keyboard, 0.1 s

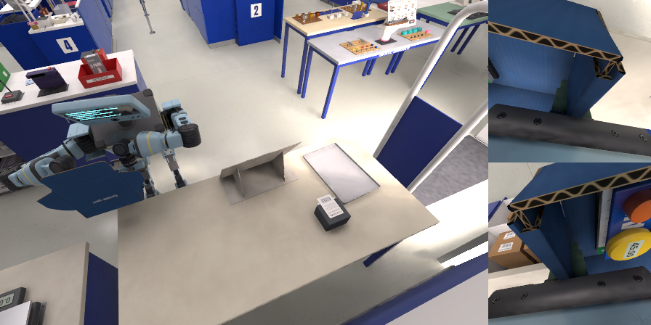R -800 907 544, 15 90 -41, 94 0 35, 9. L -562 906 636, 16 89 -42, 94 0 34, 9. Base. Camera 1065, -4 76 65, 100 5 0

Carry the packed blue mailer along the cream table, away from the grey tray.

R> d7 f3 s2 x9 L> d6 f3 s2 x3
